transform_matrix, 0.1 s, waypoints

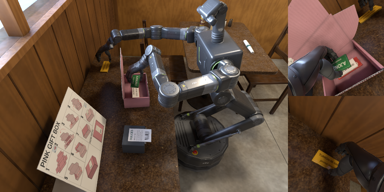R 746 -310 65, 1 0 -100, 99 -15 1, 68, tips 15 5 125, 21 88 126, 4 88 125, -13 89 122, -27 90 109. L 526 0 122, 2 4 -100, -100 7 -2, 45, tips 15 -13 124, 21 -72 125, 4 -74 125, -12 -74 122, -27 -70 109. Base. Camera 544 960 899, -6 -72 -70, -100 8 0
right matrix: 0.147 0.989 0.013 0.746 0.989 -0.147 -0.002 -0.310 0.000 0.013 -1.000 0.065; gripper: 0.068; thumb: 0.015 0.005 0.125; index: 0.021 0.088 0.126; middle: 0.004 0.088 0.125; ring: -0.013 0.089 0.122; little: -0.027 0.090 0.109
left matrix: -0.072 -0.997 0.020 0.526 -0.997 0.073 0.037 0.000 -0.038 -0.017 -0.999 0.122; gripper: 0.045; thumb: 0.015 -0.013 0.124; index: 0.021 -0.072 0.125; middle: 0.004 -0.074 0.125; ring: -0.012 -0.074 0.122; little: -0.027 -0.070 0.109
base: 0.000 0.000 0.000

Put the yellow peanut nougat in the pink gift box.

right matrix: 0.145 0.989 0.013 0.748 0.989 -0.145 -0.001 -0.311 0.001 0.013 -1.000 0.023; gripper: 0.067; little: -0.027 0.091 0.109
left matrix: -0.077 -0.997 0.022 0.527 -0.996 0.078 0.034 0.001 -0.035 -0.019 -0.999 0.075; gripper: 0.030; thumb: 0.015 -0.032 0.121; index: 0.021 -0.063 0.123; middle: 0.005 -0.067 0.123; ring: -0.012 -0.073 0.122; little: -0.027 -0.069 0.109
